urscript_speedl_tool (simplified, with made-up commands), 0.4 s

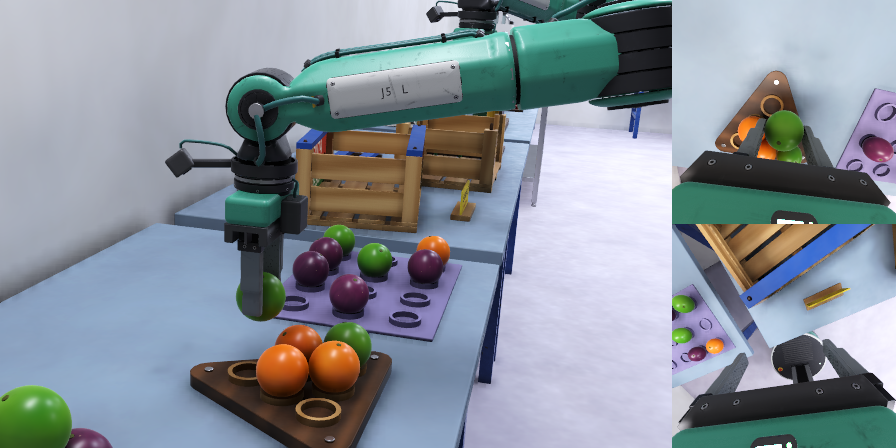R 258 149 1486, 0 100 0, 49 0 87, 110. L -68 309 818, 0 100 1, 24 -1 97, 53. Camera 415, 1 27 96, 100 -4 0

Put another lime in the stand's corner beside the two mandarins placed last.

right: speedl(in_tool([0.000, 0.000, 0.000, 0.00, 0.00, 0.00]), a=5)
right: rq_move(0)
left: speedl(in_tool([0.009, -0.045, 0.060, 0.00, -0.01, 0.03]), a=5)
left: rq_move(139)
